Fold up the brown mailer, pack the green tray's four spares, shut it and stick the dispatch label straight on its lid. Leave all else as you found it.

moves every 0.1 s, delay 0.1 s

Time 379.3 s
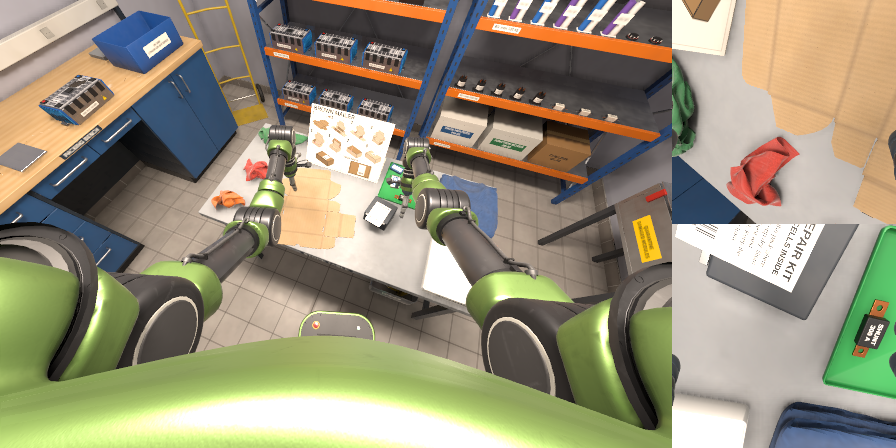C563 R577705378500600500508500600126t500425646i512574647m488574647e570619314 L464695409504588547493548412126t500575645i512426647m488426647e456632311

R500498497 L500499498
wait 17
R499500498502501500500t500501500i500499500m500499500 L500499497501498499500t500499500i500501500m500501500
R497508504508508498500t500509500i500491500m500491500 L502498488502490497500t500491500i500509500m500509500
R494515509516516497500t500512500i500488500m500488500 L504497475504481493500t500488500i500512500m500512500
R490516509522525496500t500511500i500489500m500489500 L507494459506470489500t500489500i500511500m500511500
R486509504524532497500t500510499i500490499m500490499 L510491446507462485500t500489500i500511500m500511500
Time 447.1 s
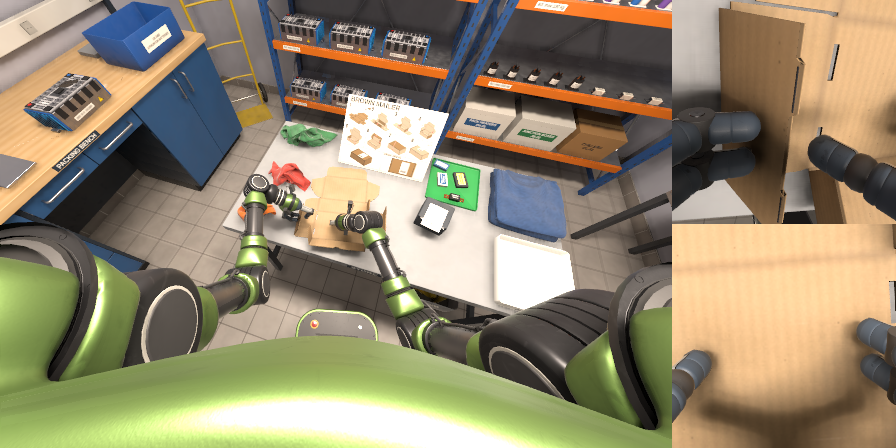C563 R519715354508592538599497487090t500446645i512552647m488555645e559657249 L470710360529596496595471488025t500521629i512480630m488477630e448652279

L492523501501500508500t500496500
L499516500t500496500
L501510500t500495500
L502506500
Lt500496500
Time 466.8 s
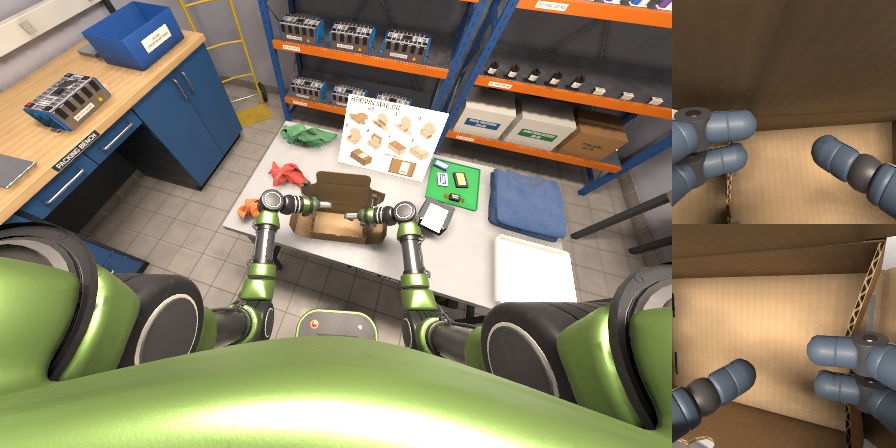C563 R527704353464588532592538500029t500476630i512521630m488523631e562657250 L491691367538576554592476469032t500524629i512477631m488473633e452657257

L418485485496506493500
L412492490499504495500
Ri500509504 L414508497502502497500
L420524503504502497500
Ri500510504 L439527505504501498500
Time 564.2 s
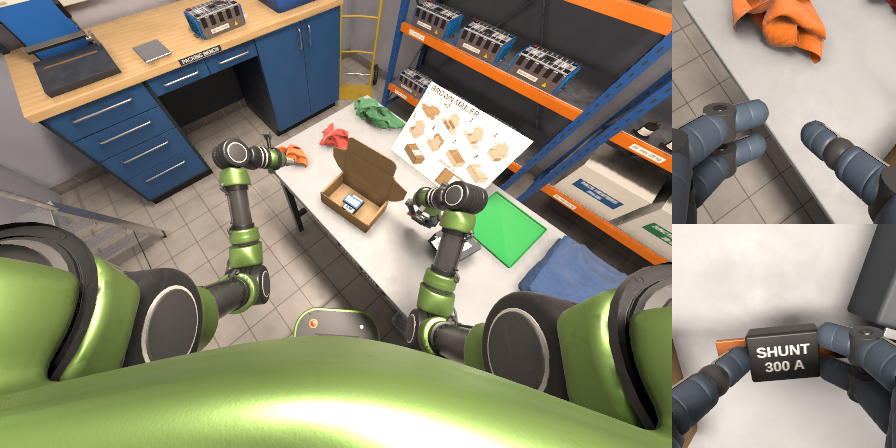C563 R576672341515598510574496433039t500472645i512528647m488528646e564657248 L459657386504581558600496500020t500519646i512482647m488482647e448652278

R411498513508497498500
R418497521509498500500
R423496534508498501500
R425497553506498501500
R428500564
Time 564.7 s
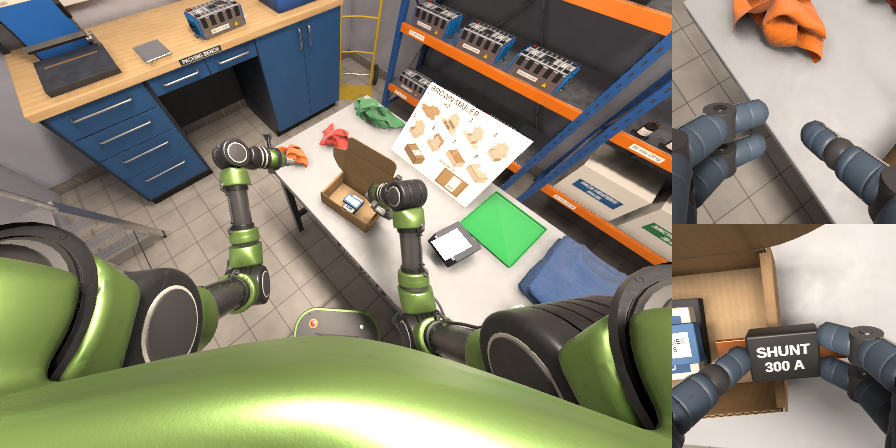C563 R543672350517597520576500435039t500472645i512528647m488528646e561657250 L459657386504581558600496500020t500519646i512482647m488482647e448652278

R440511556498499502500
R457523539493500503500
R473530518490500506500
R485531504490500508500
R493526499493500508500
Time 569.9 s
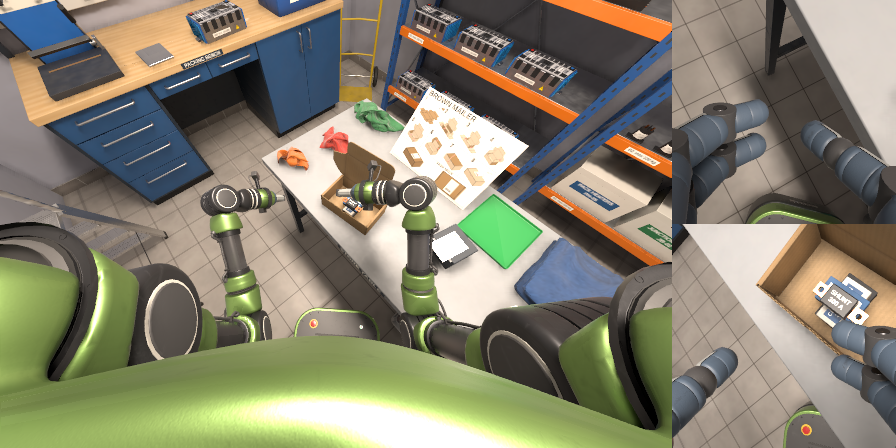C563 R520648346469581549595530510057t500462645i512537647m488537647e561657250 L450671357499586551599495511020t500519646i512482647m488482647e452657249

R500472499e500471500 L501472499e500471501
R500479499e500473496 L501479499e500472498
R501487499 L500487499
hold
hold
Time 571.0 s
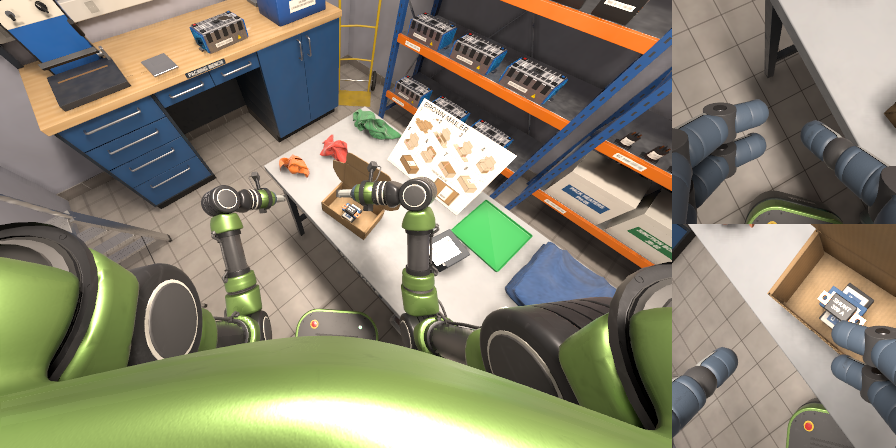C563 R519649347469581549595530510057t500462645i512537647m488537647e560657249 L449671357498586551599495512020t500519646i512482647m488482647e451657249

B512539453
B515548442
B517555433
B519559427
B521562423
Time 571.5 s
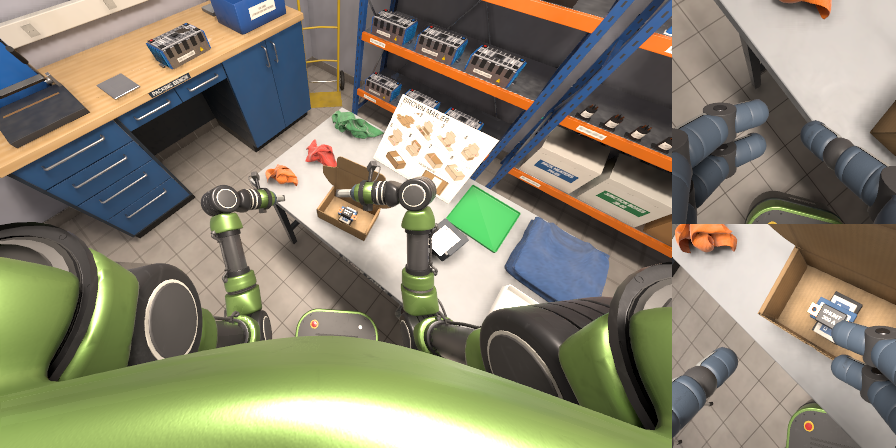C563 R519649347469581549595530510057t500462645i512537647m488537647e561657250 L449672357499586551599495512020t500519646i512482647m488482647e451657249

B522563421
B521562422
R500500500 B520559426
B518555432
L502499498500500500500 B515549440
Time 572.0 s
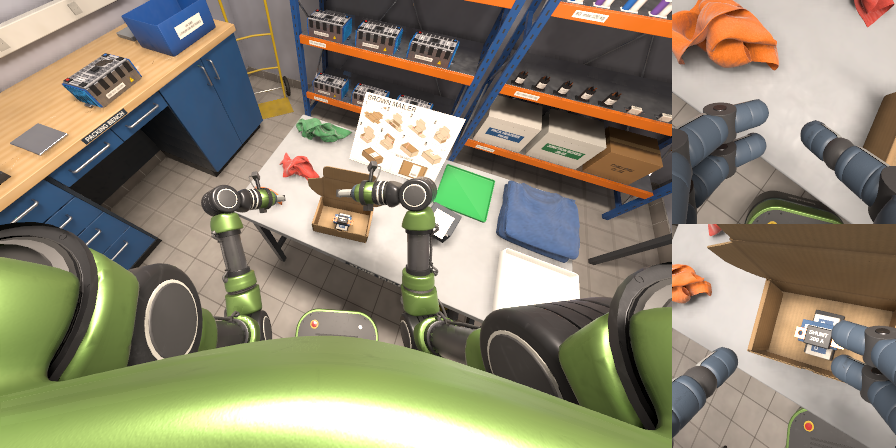C563 R520649347469581549595530510057t500462645i512537647m488537647e562657249 L450672357499586551599495512020t500519646i512482647m488482647e452657249

B512541450
B509531461
B506521474
B503510487
hold
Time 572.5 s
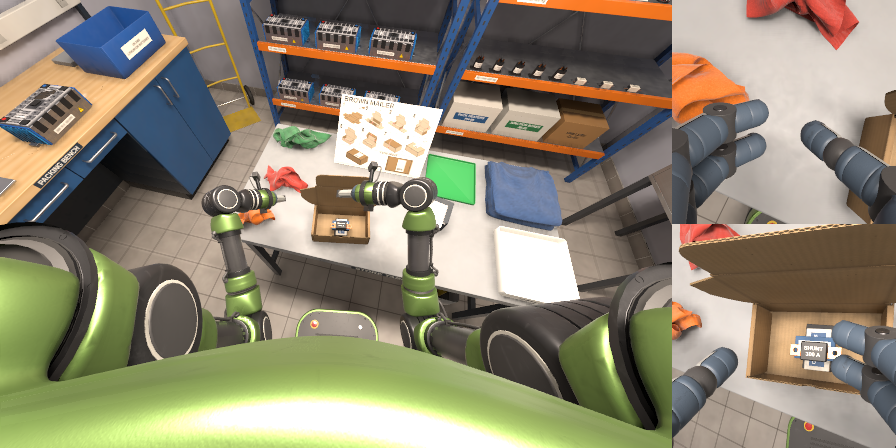C563 R521649346469581549595530510057t500462645i512537647m488537647e563657248 L451672357499586551599494511020t500519646i512482647m488482647e453657248

hold
hold
hold
hold
R494499510499498502500t500505500i500495500m500495500 L509517519489505490500
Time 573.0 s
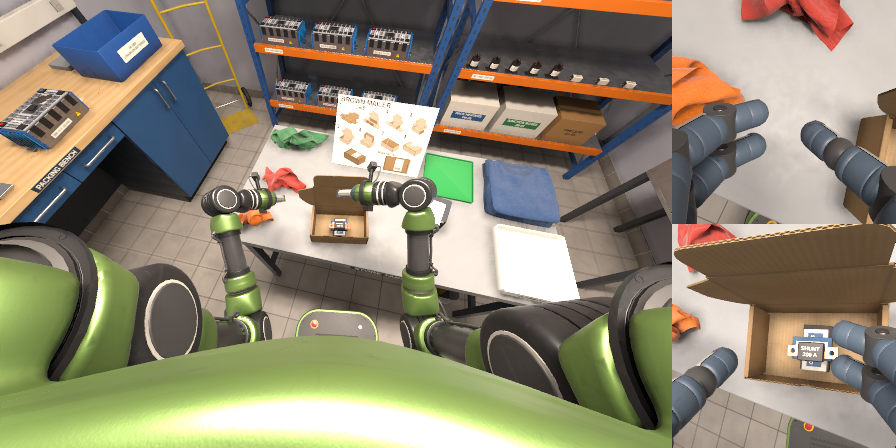C563 R519649346469581549595530510057t500462645i512537647m488537647e560657249 L449672357499586551599495512020t500519646i512482647m488482647e451657249

R491498520498497504500 L519532538479511481500
R489497528497496506500t500505500i500495500m500495500 L527534552470515473500
R489496532496496507500t500505500i500494500m500495500 L529524555467516469500
R489495531496496507500t500505500i500494500m500495500 L528505551467515467500
R489493528496496507500t500505500i500494500m500495500 L526485545467514465500
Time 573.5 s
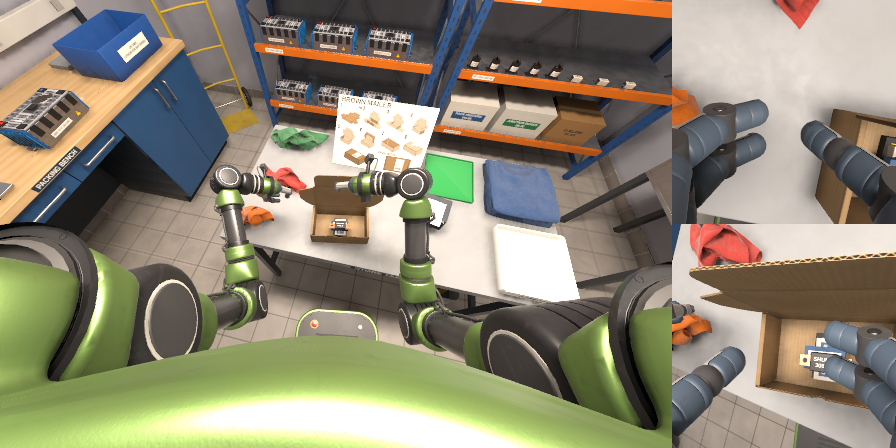C563 R517649353463581546593535512047t500468646i512532647m488532647e560655257 L457681369524593526597474503020t500519646i512482647m488482647e446654272

R490493524497496506500t500505500i500494500m500495500 L523471536470512467500
R492493521497496506500t500505500i500494500m500495500 L518465526474509473500
R494495518498497505500t500505500i500494500m500495500 L520471516480506481500
R495496515498498504500t500505500i500494500m500495500 L529483507487503489500
R497499510t500505500i500494500m500495500 L548497499
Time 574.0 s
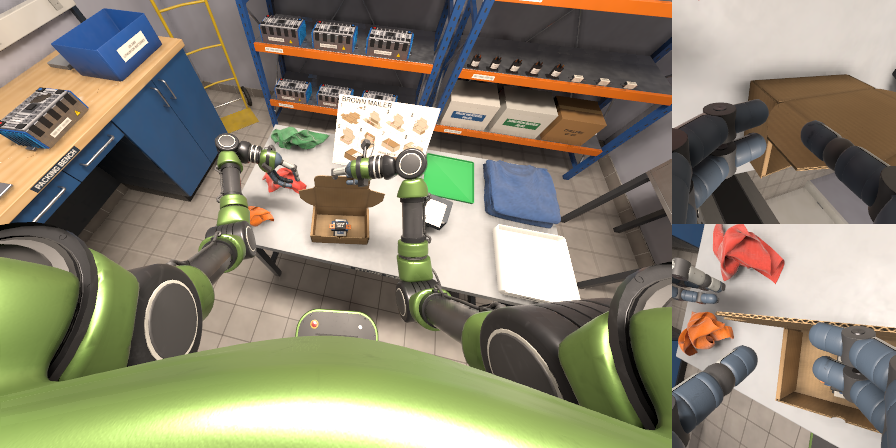C563 R513646363455580540589543515031t500475645i512523647m488524647e560652268 L467674382560579485580440507020t500519646i512482647m488482647e439637304

R498501506499499502500t500505500i500494500m500495500 L572508493
R500502503t500505500i500494500m500495500 L589513487
R501503501t500505500i500494500m500495500 L595513483
R501504500t500505500i500494500m500495500 L590510481
R501505500t500505500i500494499m500495500 L580506480501499499500
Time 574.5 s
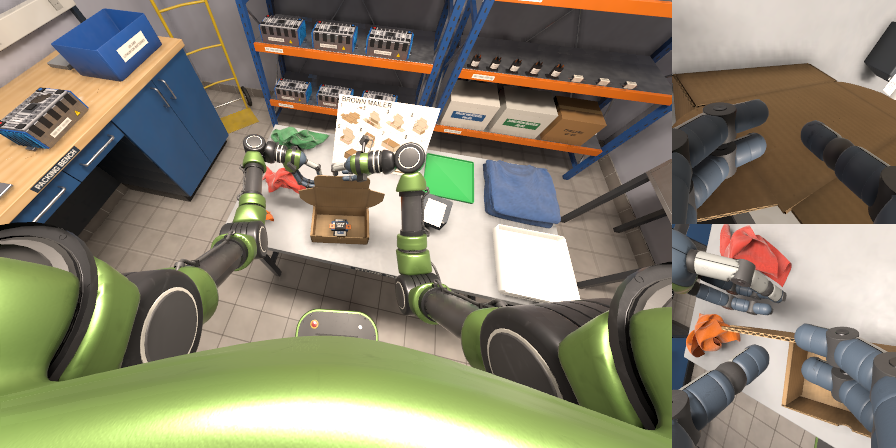C563 R512647366452579538588545516016t500483645i512514647m488517647e560651271 L492675380563575480577437509020t500519646i512482647m488482647e449639303

R500505499t500505500i500494499m500495500 L561502483
R500506498t500505500i500494500m500495500 L537500488
R500505497t500505500i500495500m500495500
Rt500505500m500495500 L506499497
Rt500505500m500495500
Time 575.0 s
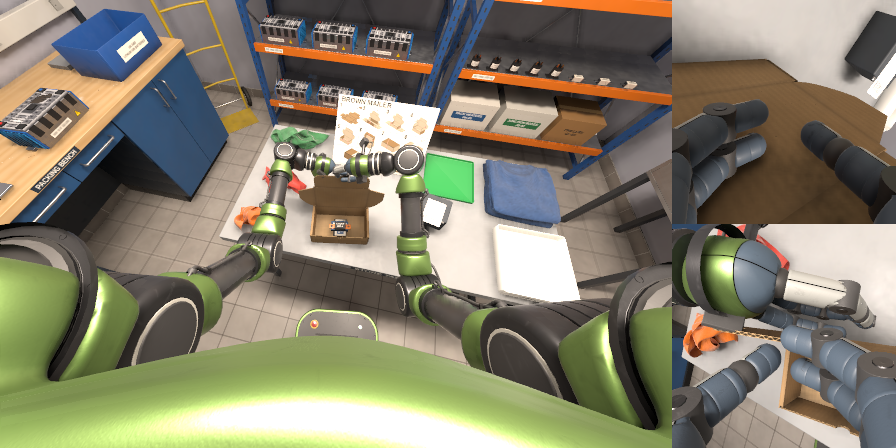C563 R512649366452579538588546516001t500490646i512506647m488510647e559652271 L514677374563575480577437510020t500519646i512482647m488482647e456643297

Rt500502499i500498499m500498499
Rt500510495i500491496m500492496
Rt500518490i500485493m500486493
Rt500523485i500480489m500482490
R499502499t500516491i500486493m500488494
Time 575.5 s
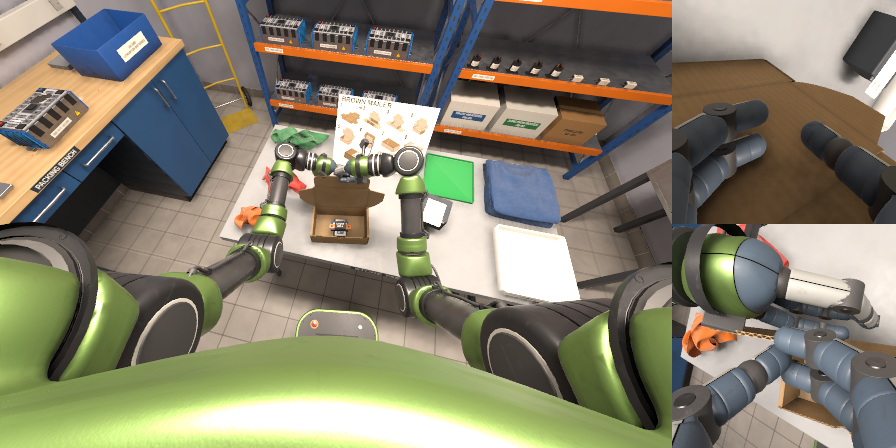C563 R512650366452579538588546516000t500497644i512502646m488504645e560652270 L515677374564575481577437510020t500519646i512482647m488482647e457643297

R499506498t500508496i500492496m500494497
R499508497t500501500i500498499m500499500
R500508493t500497501i500501500m500502501
R499506487i500501500m500502501
R499507477
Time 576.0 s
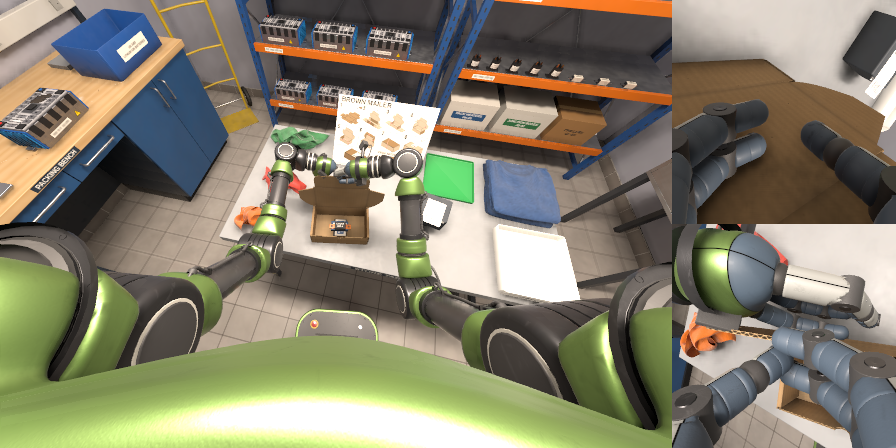C563 R512651365452579538588546516000t500496644i512502645m488504645e560652269 L515677374564575481577437510020t500519646i512482647m488482647e457643297

R498509470
R498513467
R497519467500501498500t500500499i500504502
R496525469501503494500
R495532473503505490500t500509495i500499500m500493497 L499500500
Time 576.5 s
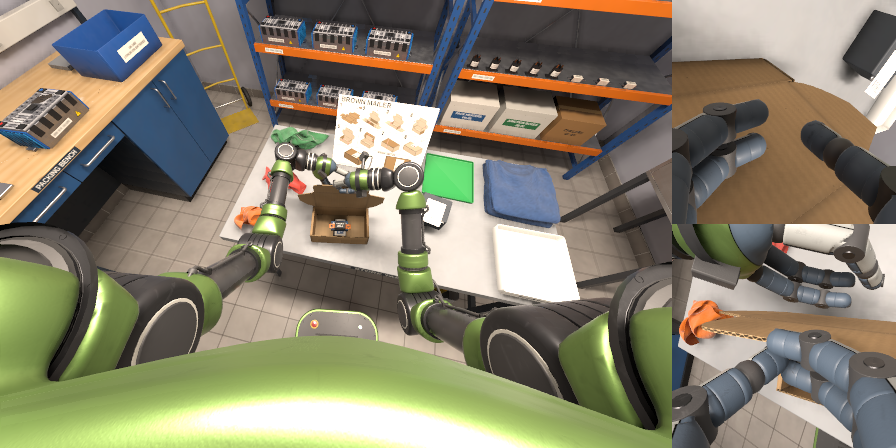C563 R511653356452578539588545516000t500494644i512499643m488505646e560655260 L515677375564575481577437509020t500519646i512482647m488482647e457643298

R494538480503506486500t500519490i500493497m500486493
R495544488509506486500t500524486i500491496m500483491
R497545495519505490500t500522487
R499545500532503494500t500520488i500489494
R500543506542501497500t500519489i500488494
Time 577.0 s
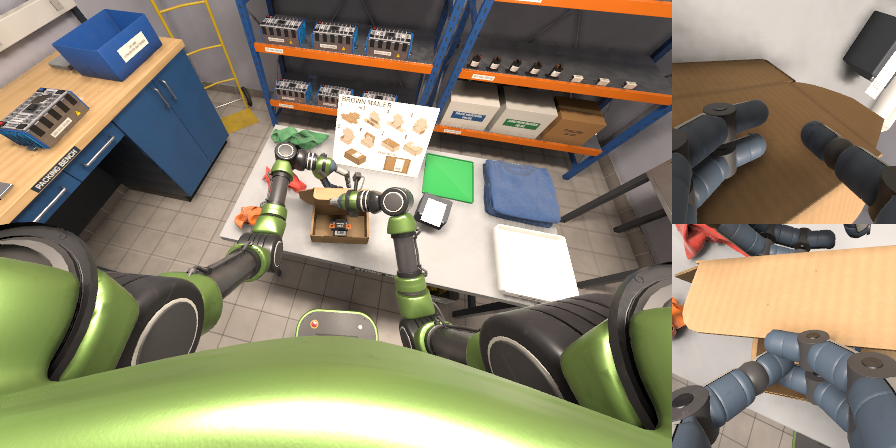C563 R510666349467580550594531513000t500498642i512498642m488501644e561657244 L515677375564574481577437510020t500519646i512482647m488482647e457643298

R501540511548500497500
R503535517549501497500t500517491i500490496m500488494
R504530522547502497500t500511494i500495498m500493496
R505524527543502497500t500505498i500499500m500498499
R505518530537502498500t500514492i500492496m500491495
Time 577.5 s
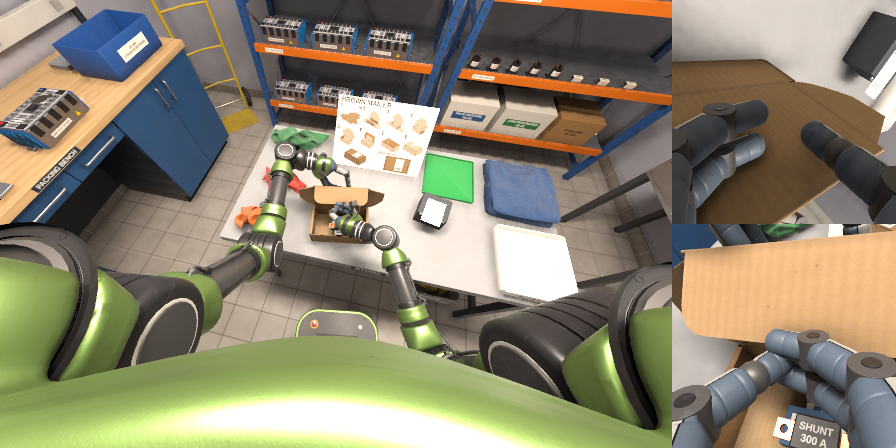C563 R509679355469541586595516527000t500498642i512498643m488502644e565656228 L514677375564575481577437509020t500519646i512482647m488481647e457643298

R505510527527502498500t500519488i500488493m500486492
R504504518i500487493m500485492
R503499510508501500500t500520488
L500500497500500500500m500497501
Ri500487494 Lm500496501
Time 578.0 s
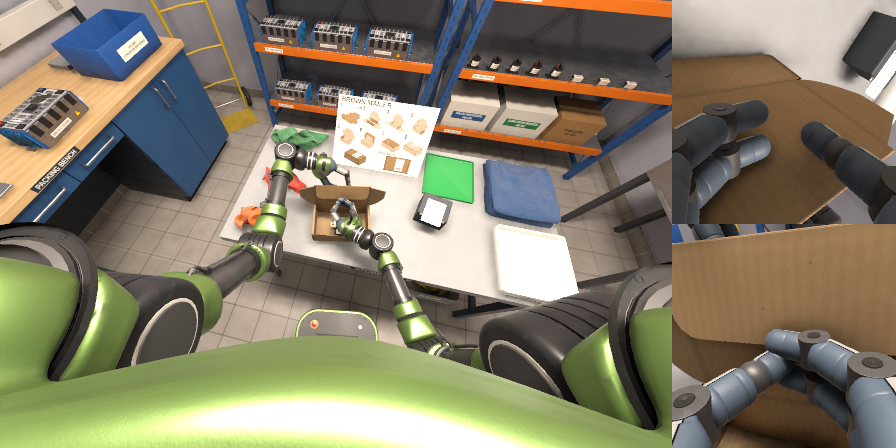C563 R511684363471511595596504529000t500498642i512498643m488501644e563657233 L515676375564575481577437509019t500519646i512482647m488485646e457643297

hold
Lm500495501
R500498501
R501498495t500515491i500492495m500491494 L498499502t500507500i500493500m500486501
R503499485t500499499i500507501m500505500 L495498507m500485501
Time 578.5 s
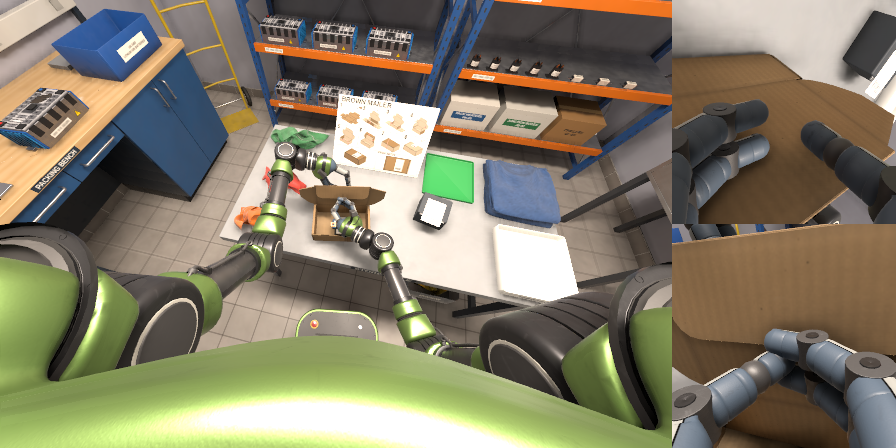C563 R511684363471510595596504529000t500498642i512498643m488501644e563657233 L515676375564575481577437509019t500519646i512482647m488484646e457643298

R517495474500497498500t500481502i500518502m500518502 L486496511505500500500m500486501
R538487468498492496500t500477503i500522503m500523503 L475496511514501500500m500491500
R557489466492487494500t500479503i500521504 L461493509527501501500
R568499468485482493500i500520503 L448491507539502502500m500503500
R575502479481479490500i500516502 L439489504548503504500m500506500
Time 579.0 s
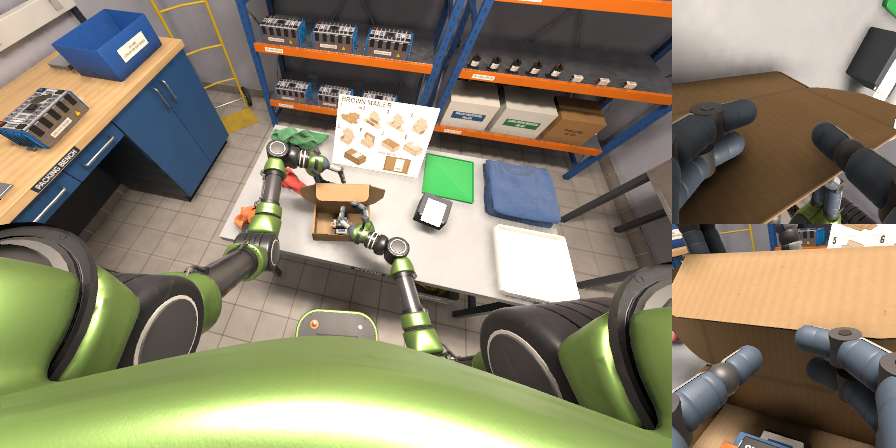C563 R522681353463515592593501537027t500476645i512518646m488523647e563656225 L506675379564577493577436498037t500526646i512475647m488468647e454643298

R581494496481477488500t500499500i500507501 L433488500552504505500m500507500
R582485518484477488500i500501500 L424490497551503507500
R579479537486479488500i500497500 L413493496549501509500
R563481539489484490500 L414497490547502510500
R541485528 L424501480546505511500
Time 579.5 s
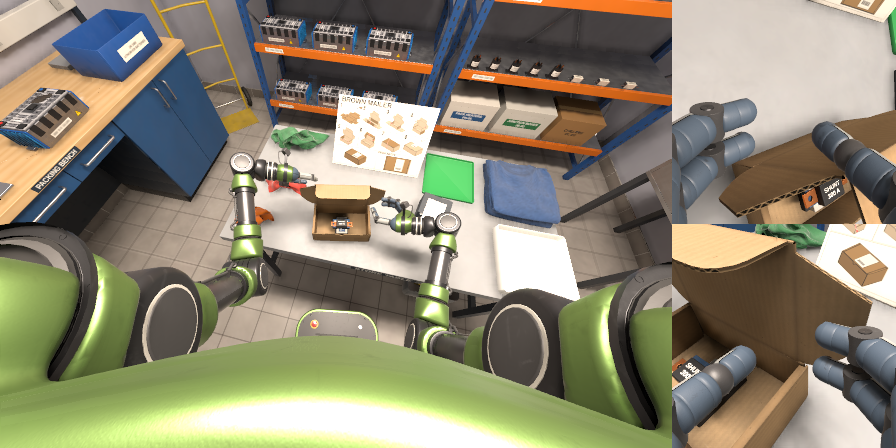C563 R550678356443538573578500562035t500474645i512527647m488525647e563657242 L478672381559570541580457459034t500526646i512475647m488475647e447650282

L455507464544512510500
L491514448542520508500
L512516449533521506500
L516512464
L510506482
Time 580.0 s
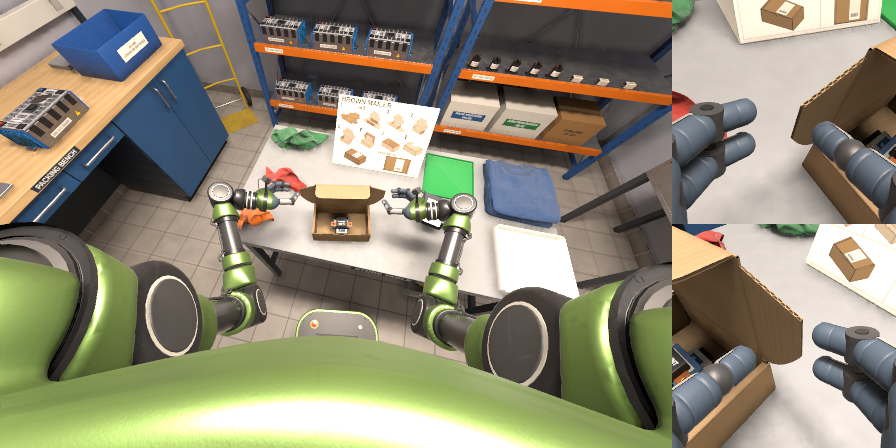C563 R557675361440544567575500567034t500474645i512525647m488525647e569655257 L467675368563546563572496431034t500526646i512475647m488475647e446656265

hold
L501500498501501500500
hold
L500499498
hold
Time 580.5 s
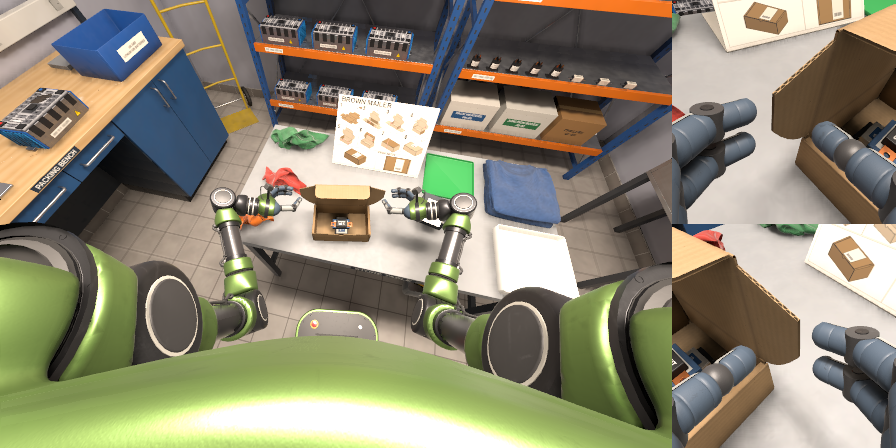C563 R557676361440544567575500567034t500474645i512525647m488525647e569655256 L468676365565544562569500428034t500526646i512475647m488475647e447656261

hold
hold
L501500500
hold
hold
hold
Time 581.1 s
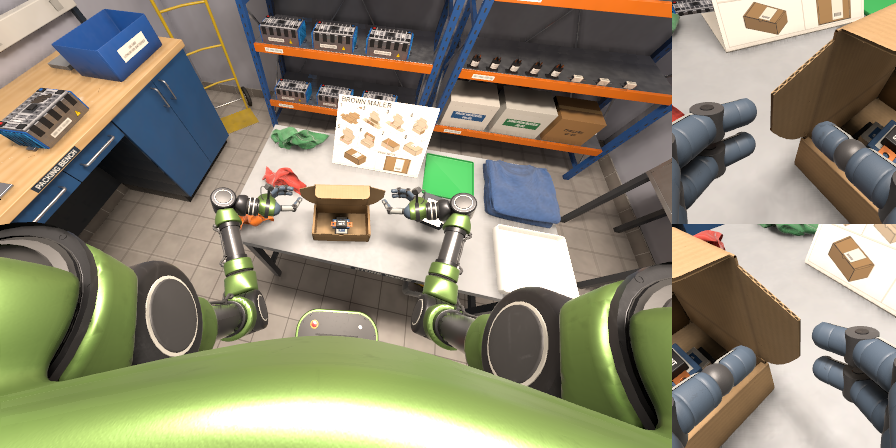C563 R557676361440544567575500566034t500474645i512525647m488525647e569655256 L468676365565544562569500428034t500526646i512475647m488475647e447656261

R492505508t500505500i500495500m500495500 L508505507t500494500i500505500m500506500
R485511516 L515510514
R481513520i500495500m500494500 L519513518t500494500i500505500m500506500
R483512518t500505500i500494500m500494500 L518511517t500494500i500506500m500506500
R489508512t500505500i500495500m500495500 L512508511t500494500i500505500m500506500
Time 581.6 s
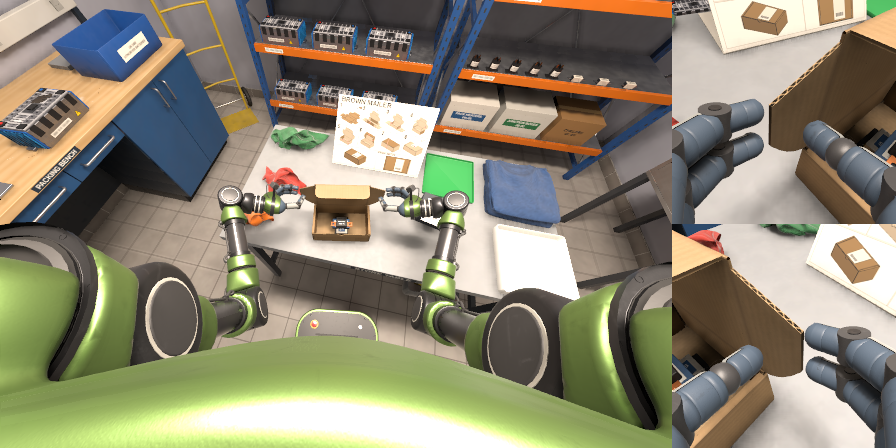C563 R553679366440544567575500567024t500479645i512521647m488520647e569655259 L472679369565544562569500428023t500520646i512480647m488481647e447656263

Rt500505500i500494500m500494500 Lt500494500i500505500m500506500
Rt500505500i500494500m500499500 Lt500494500i500506500m500506500
R499499499t500505500i500494500 L501499499t500494500i500506500m500506500
Rt500505500i500494500 Lt500499499i500506499m500501499
Rt500505500i500494499 Li500506500
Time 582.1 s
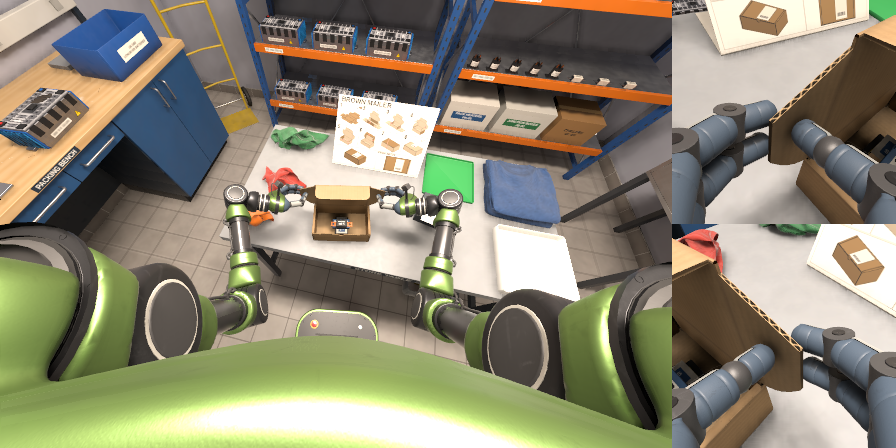C563 R551680368440544567575500567011t500486645i512512647m488517647e569654261 L475680371565544562569500428009t500513647i512488647m488486648e447655265

Rt500505500i500494499 Li500505500
Rt500499500i500495500 Li500505500
Rt500506498i500496499m500494498 Lt500495498i500503498m500505498
R500499498t500517491i500488494m500485494 L500499497500499500500t500484493i500511495m500514495
R498500492500504500500t500527484i500481489m500477490 L501499492500495500500t500474486i500518490m500522491
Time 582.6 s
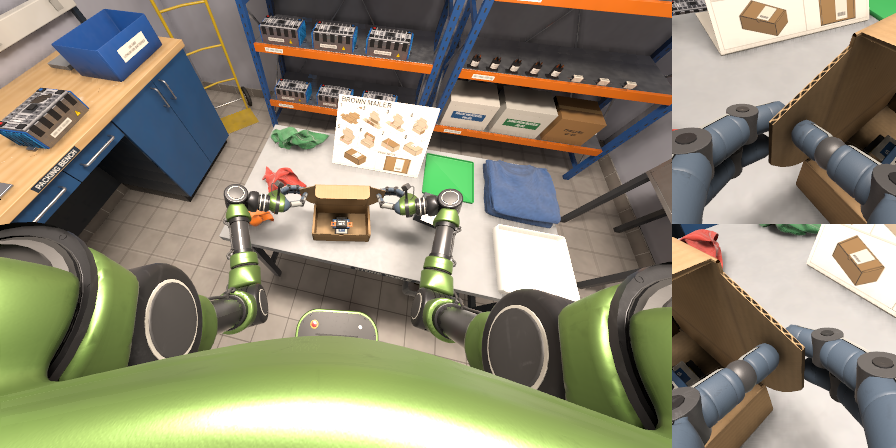C563 R551680368440544567575500567006t500489646i512507647m488516647e569654261 L475680371565544562569500428005t500513645i512494646m488486647e447655265

R496500486500510500500t500527483i500479488m500478490 L503499485500489500500t500474484i500520488m500522489
R493500479500520500500i500479488 L506500479500481500500t500475485i500520488m500521490
R489500475500528500500t500524486 L509500474500472500500t500476486m500520490
R484501472500535500500t500523486i500479488 L514501472500465500500t500477487
R480501472501537500500 L518501471500463500500
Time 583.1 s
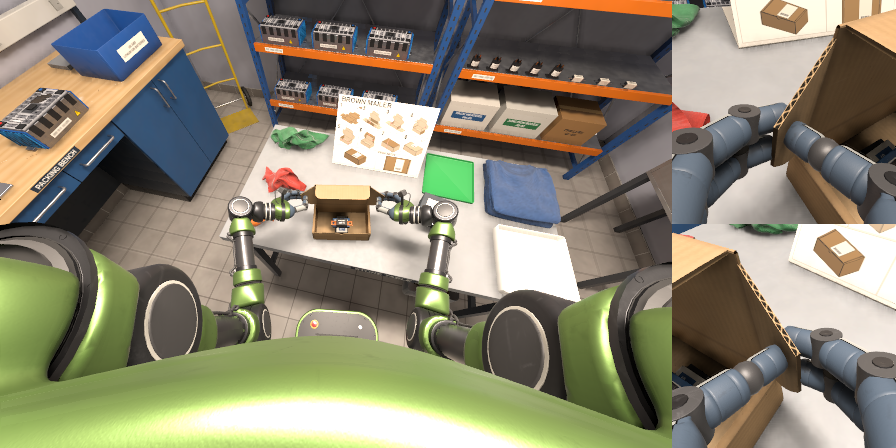C563 R549681363455545577586499551000t500494643i512506646m488512645e565657249 L476681366551544574582500443000t500508643i512496645m488490645e451657253

R478501474501530501500 L521501473501470499500
R478501478501519501500 L521501477501481499500
R484501485501510501500t500522487i500478487m500483492 L516500485
R489501492 Li500521488m500517492
Ri500477487m500485494
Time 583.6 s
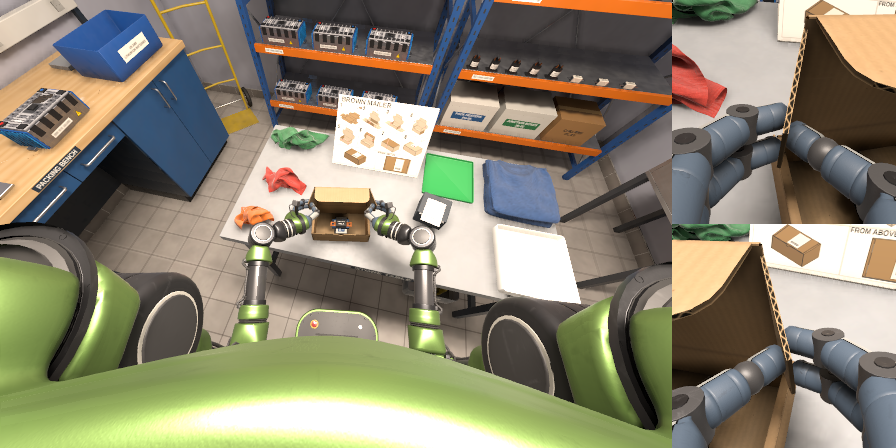C563 R543681356481544588598500521000t500494643i512507645m488509644e560656226 L483681358526544586596500472000t500508643i512495645m488493644e452655230

L503500498500500500500m500514493
hold
hold
hold
R492502496499496500500t500521488i500479489m500488495 L508502496500503500500t500479489i500518491m500512495
R486503494499493500500t500515492i500484492m500493497 L514503493500506500500t500484492i500514493m500508497
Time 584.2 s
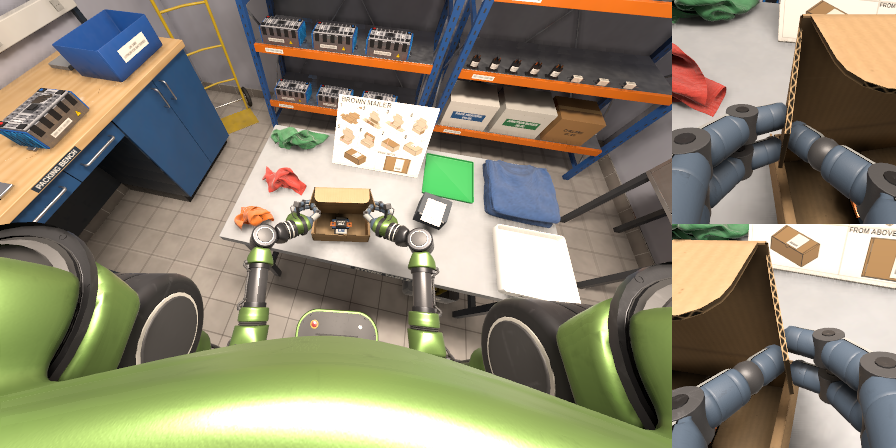C563 R542681356482543588598500520000t500494643i512507645m488509644e560656224 L483681358525544587596500473000t500508643i512495645m488494644e452655228

R482504494500490500500t500512495i500486494m500496499 L517504493500510500500t500487494i500512495m500505498
R483506494500488500500t500510495i500487494m500499500 L517505493500512500500t500490495i500510496m500502499
R487511491504489501500t500509496i500488495m500502501 L512511490503512499500t500491496i500510496m500500501
R492518485507490502500t500508496i500488496m500503502 L508518485507510497500t500492497i500510497m500498501
R495526481513493505500t500507497m500504502 L505526481513508495500t500493497m500498501
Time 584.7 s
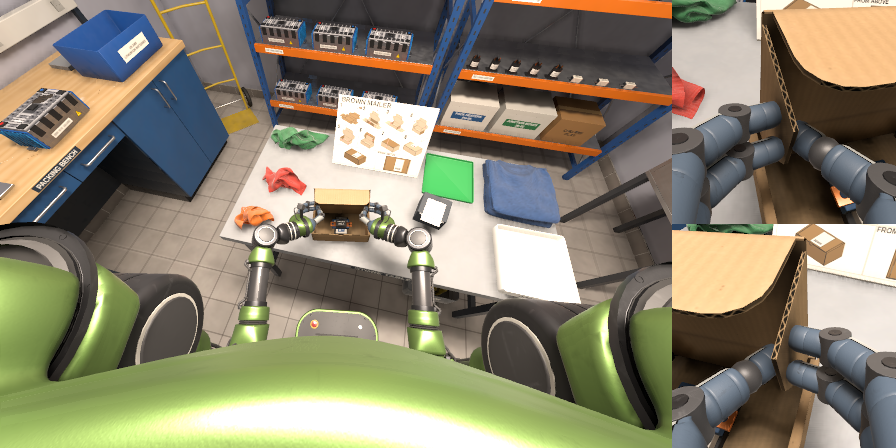C563 R537682354473542587595500530000t500492644i512511646m488508644e560656225 L488682356533542584593500464000t500509644i512490646m488494644e451655229

R496531481518495507500t500505498i500486496m500498499 L503531480518505492500t500494497i500513496
R496534483523497509500i500485495 L502533483522503490500m500499500
R498533487525498509500t500504498 L500533486524502489500t500495498m500503498
R504526490520499507500t500505498m500499499 L495525491519501492500t500496498
R509517494i500485495 L491516495i500514495m500503499
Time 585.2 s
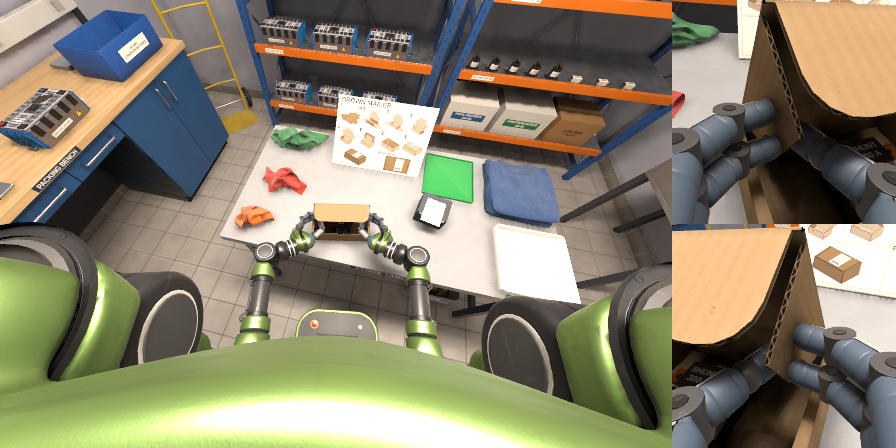C563 R536691348465518592594500535003t500491645i512514647m488509645e559655222 L489692349541518589591499458003t500509644i512486648m488491645e453654226

R509508497 L491507498
Ri500486495 Li500514494
Ri500488495 Lm500503499
Rm500498500 Li500511495
hold
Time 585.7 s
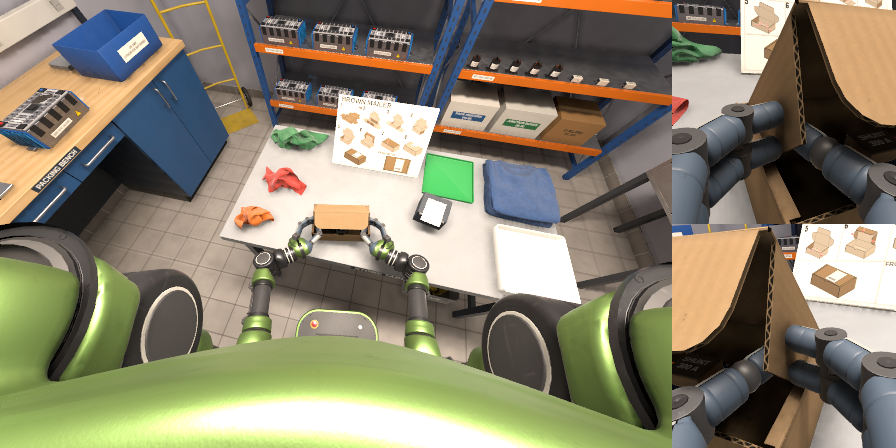C563 R539695346465507593594500535001t500491645i512509646m488509644e558655223 L486695348542507590591500458001t500510644i512492646m488492645e454654227

hold
R500500498t500503499i500494498m500499500
R500500497t500501500i500500501m500500499
R500500495t500499500i500502500m500502500
R500500491t500497500i500503500m500503500
R499501481t500496499i500503499m500504500
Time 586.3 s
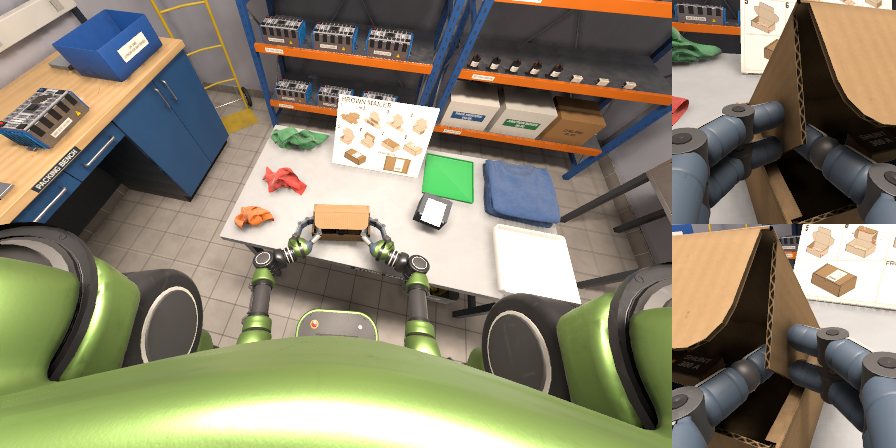C563 R539695345465507593593500536003t500490645i512511647m488510645e558655223 L486695348542507590591500458001t500510644i512492646m488493645e454655227

R499499474499499501500t500492500i500507499m500507501
R503488477498493501500t500493500
R510475487495486502500m500504502
R523469495485476500500
R534470499474472496500t500499500
